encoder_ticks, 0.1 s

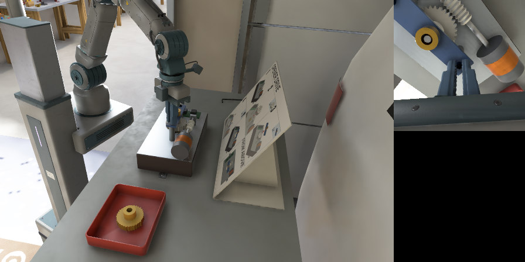R joints 90 23 -20 90 9 68 87, -53 -500 138, 0 1 -100, -32 -95 0, 8. Torso joints 432. Base. Camera -649 -911 573, 73 40 -55, 50 -86 5
3067,2315,1821,3077,2151,2823,3040,8,432,0,0,2048

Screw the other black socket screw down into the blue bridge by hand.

3024,2321,1765,3078,2171,2824,3382,0,432,0,0,2048
